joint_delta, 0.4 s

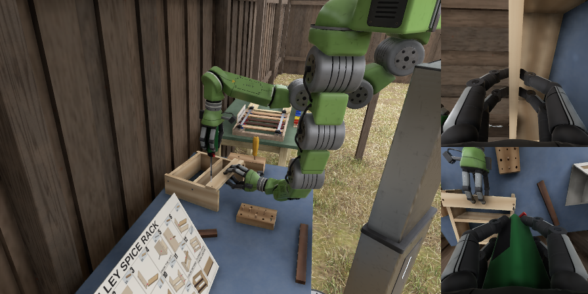R joints -46 44 28 32 136 127 63, 501 235 297, 1 3 -100, -46 89 3, 18, tips 20 -16 144, 18 18 145, -18 18 146, -18 -18 145. L joints -39 3 3 47 -87 -78 153, 538 108 107, 94 35 -1, -1 0 -100, 8, tips 18 11 146, 18 -13 146, -18 -13 146, -18 11 145. Torso joints 847. Base. Camera -292 890 790, 68 -60 -43, -65 -76 3

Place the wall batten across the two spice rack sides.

R500501500500500501499485t499529483i501458472m501459476r501540477 L497511494489504497508492t500471483i500545465m500545466r500458468 B500500500
